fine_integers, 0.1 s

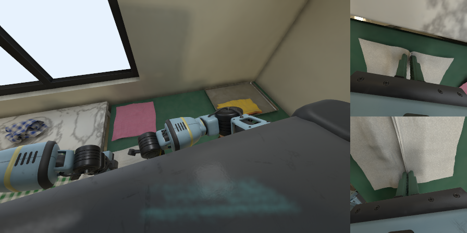R 288 17 13, 0 -1 -100, 100 -7 0, 2. L 300 217 13, 0 0 -100, 100 -8 0, 9. Base. Camera 114 -22 608, 56 -17 -81, -29 -96 0
28798,1726,1321,22912,21424,-112,219,30001,21723,1315,23079,21289,75,926,0,0,0

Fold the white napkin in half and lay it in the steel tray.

28895,1695,969,22906,21399,-146,0,30022,21822,914,23064,21314,58,628,-11,16,0
